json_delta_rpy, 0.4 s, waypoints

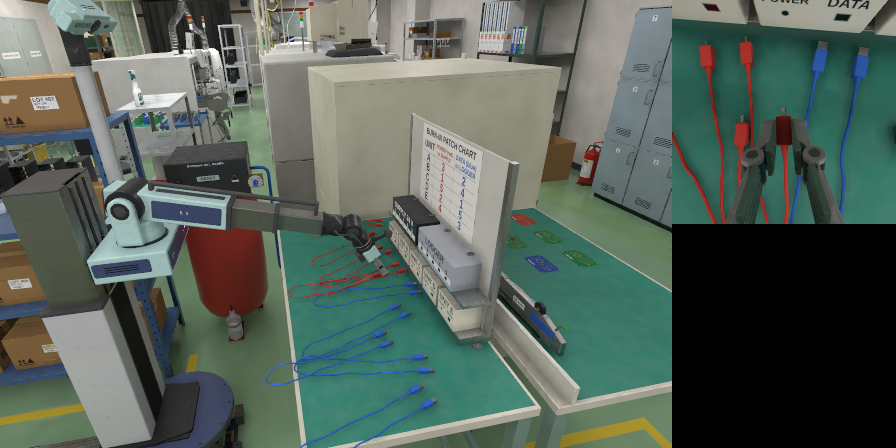R 860 -78 66, 49 7 -87, 14 -99 0, 14. Base. Camera 505 -1264 861, 14 89 -44, 98 -18 -4

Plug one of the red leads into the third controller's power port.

{"arm": {"position": {"x": 68.5, "y": 10.7, "z": 2.1}, "rotation": {"roll": 0.0, "pitch": 0.1, "yaw": -7.6}, "grip": 0.00}, "base": {"forward": -0.2, "left": 0.0, "turn_left": 0.0}}
